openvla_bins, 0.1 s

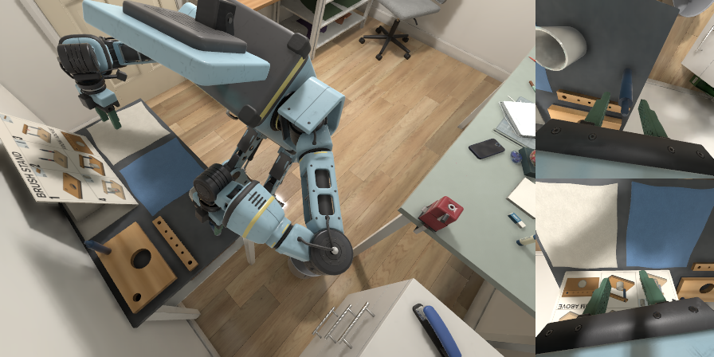R -516 -189 804, -11 60 79, 84 48 -24, 50. L -172 139 744, -20 62 76, 72 62 -32, 50. Base. Camera 1567, 3 -49 -87

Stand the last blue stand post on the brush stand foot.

128 128 128 128 128 128 116 128 131 133 128 128 128 116 128 128 128
